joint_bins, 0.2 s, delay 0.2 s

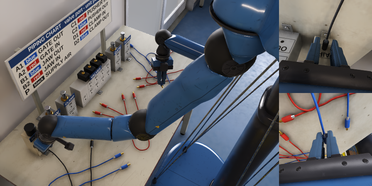R joints -5 -6 103 14 -106 -121, 361 -137 67, -17 23 -96, -78 -63 -1, 12. L joints 24 23 63 9 -68 -26, 601 419 50, 34 0 -94, 0 100 0, 26. Torso joints 715. Base. Camera 42 733 1030, 29 -59 -76, -87 -49 4

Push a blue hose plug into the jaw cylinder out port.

132 132 126 131 145 189 18 134 114 165 138 100 95 93 128 128 128 128
